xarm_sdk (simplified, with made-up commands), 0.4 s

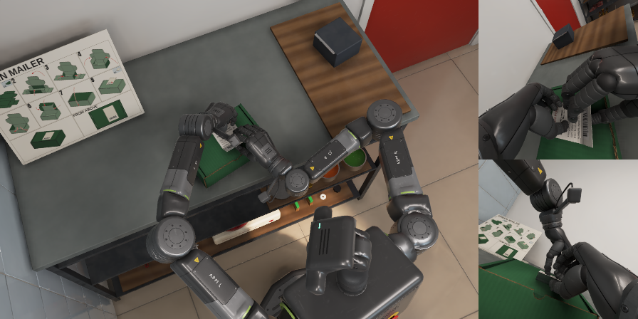R 567 -20 974, 80 27 -54, 57 -4 82, 22, tips 14 25 124, 21 62 125, 4 62 125, -13 62 122, -27 65 109. L 627 -28 956, 2 -7 -100, -47 88 -7, 30, tips 16 -24 125, 21 -69 125, 4 -69 126, -12 -70 121, -28 -72 109. Base. Camera 30 275 2191, 36 -20 -91, -56 -83 -4
right.set_servo_cartesian([566.5, -19.7, 974.0, 123.3, -10.8, 101.5])
right.set_gripper_position(192)
right.move_thumb(14.0, 25.5, 124.1)
right.move_index(20.9, 62.1, 125.0)
right.move_middle(4.3, 62.1, 124.9)
right.move_ring(-12.7, 62.3, 121.7)
right.move_little(-27.4, 64.7, 109.2)
left.set_servo_cartesian([627.3, -27.9, 955.7, -176.1, -0.7, -151.6])
left.set_gripper_position(268)
left.move_thumb(16.3, -23.9, 124.6)
left.move_index(20.9, -69.2, 125.3)
left.move_middle(3.8, -69.1, 125.6)
left.move_ring(-12.4, -69.9, 121.4)
left.move_little(-27.9, -71.7, 109.4)
base.move(0.0, 0.0, 0.0)

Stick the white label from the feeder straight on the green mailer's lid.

right.set_servo_cartesian([566.3, -19.1, 974.4, 123.3, -10.8, 101.5])
right.set_gripper_position(154)
right.move_thumb(14.9, 29.5, 124.1)
right.move_index(20.9, 62.2, 124.9)
right.move_middle(4.3, 62.2, 124.9)
right.move_ring(-12.7, 61.9, 121.6)
right.move_little(-27.1, 64.5, 109.2)
left.set_servo_cartesian([623.4, -27.6, 951.6, -176.2, -0.9, -151.6])
left.set_gripper_position(297)
left.move_thumb(18.8, -20.2, 125.2)
left.move_index(21.3, -68.8, 125.6)
left.move_middle(3.8, -68.8, 125.4)
left.move_ring(-12.4, -70.7, 121.4)
left.move_little(-27.8, -71.9, 109.4)
base.move(0.1, 0.0, 0.0)
